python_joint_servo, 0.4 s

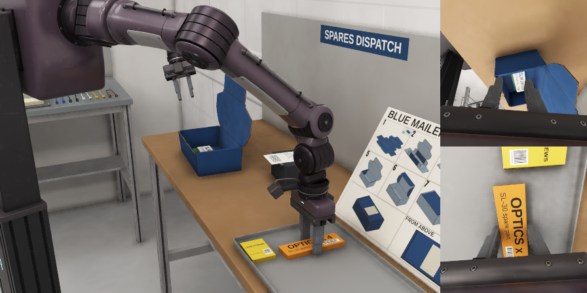R joints 75 84 -117 74 -48 9 104, 329 -605 869, 0 0 -100, 34 94 0, 41. L joints 83 31 -91 51 -80 27 -19, 588 185 1029, -13 -46 -88, 78 -59 20, 34. Torso joints 859. Base. Camera -430 -1201 1447, 61 72 -34, 76 -65 -3
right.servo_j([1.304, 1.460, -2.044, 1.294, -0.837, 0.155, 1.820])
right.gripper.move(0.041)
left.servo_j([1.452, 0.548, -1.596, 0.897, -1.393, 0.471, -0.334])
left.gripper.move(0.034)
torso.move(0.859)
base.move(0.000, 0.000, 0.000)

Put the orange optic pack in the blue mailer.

right.servo_j([1.358, 1.523, -1.997, 1.351, -0.934, 0.120, 1.788])
right.gripper.move(0.032)
left.servo_j([1.452, 0.552, -1.594, 0.902, -1.393, 0.470, -0.333])
